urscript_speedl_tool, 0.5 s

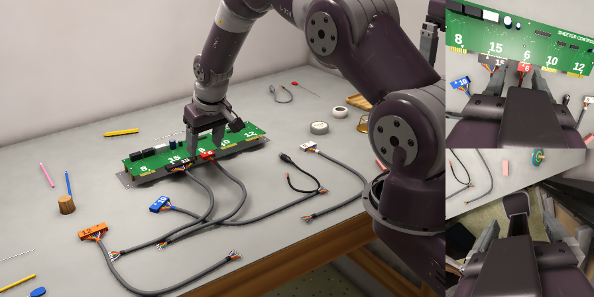R 403 313 850, 0 100 0, 95 0 32, 94. L -79 513 967, -17 94 31, 85 -2 52, 57. Base. Camera 585, -3 48 88, 100 7 0

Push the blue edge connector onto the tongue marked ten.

speedl(in_tool([0.000, 0.000, 0.000, 0.00, 0.00, 0.00]), a=5) # right
rq_move(0) # right
speedl(in_tool([-0.071, -0.184, -0.036, 0.22, -0.09, -0.62]), a=5) # left
rq_move(86) # left
set_base([0.000, 0.000, 0.000])
